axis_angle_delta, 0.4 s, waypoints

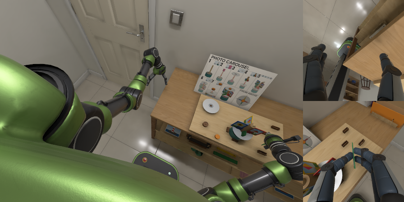R 500 -490 193, 51 -51 -69, -68 -73 4, 0, tips 0 -8 144, 12 7 146, -12 7 146. L 638 251 98, -30 -2 -95, 53 -84 -15, 126, tips 0 75 145, 12 -74 147, -12 -74 147. Base. Camera 93 29 870, 44 22 -87, 44 -90 0

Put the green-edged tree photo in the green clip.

right position: -2.1 8.1 2.1; rotation: -0.03 0.04 1.00 27.8; gripper: 0.0; thumb: 0.0 0.6 -0.3; index: 0.0 -0.5 -0.2; middle: 0.0 -0.5 -0.2
base: 0.0 0.0 0.0
